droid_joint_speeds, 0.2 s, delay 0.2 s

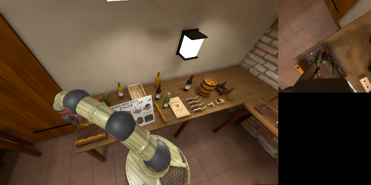R joints -14 49 26 59 0 46 -14, 737 174 937, 0 -1 -100, 47 -88 0, 20. Torso joints 379. Base. Camera 33 135 1867, 42 -50 -76, -76 -65 1

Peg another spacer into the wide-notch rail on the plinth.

[0.00, 0.04, 0.00, -0.02, 0.00, -0.02, 0.00, 1.00, 0.000, 0.000, 0.000, 0.00]
